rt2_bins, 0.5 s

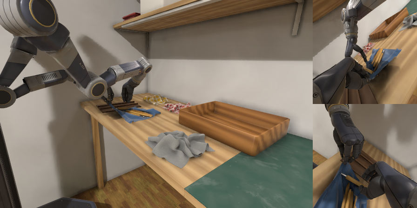R 487 103 830, -13 0 -99, -7 100 1, 22, tips 15 29 124, 21 65 125, 4 67 125, -12 67 122, -28 69 109. L 391 132 832, 32 -13 -94, -87 35 -34, 0, tips 15 -39 125, 21 -52 126, 4 -50 125, -13 -47 122, -28 -49 109. Base. Camera 74 -766 1070, 56 78 -27, 81 -58 1

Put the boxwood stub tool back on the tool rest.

0 118 133 108 125 140 138 192 128 128 128 128 129 128 128 128 128 128 128 128 128 128 128 128 128 128 128 128 128 255 128 128 128 128 128 128 128 128 128 128 128 128 128 128 128 128 128 128
